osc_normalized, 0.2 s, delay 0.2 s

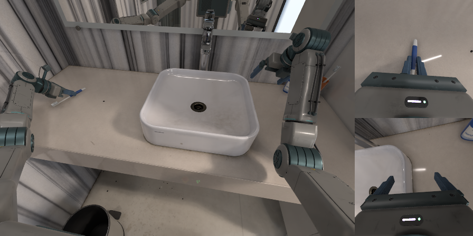R 792 -253 993, 45 18 -87, 4 -98 -18, 110. L 739 698 836, 66 -27 -70, -38 -93 0, 13. Head 10 45. Camera 135 16 1350, 70 12 -70, 17 -99 0

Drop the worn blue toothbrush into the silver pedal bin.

[0.000, 0.000, 0.000, 0.000, 0.000, 0.000, -1.00, -0.002, 0.000, 0.062, 0.000, 0.000, 0.000, 1.00, 0.000, 0.000]
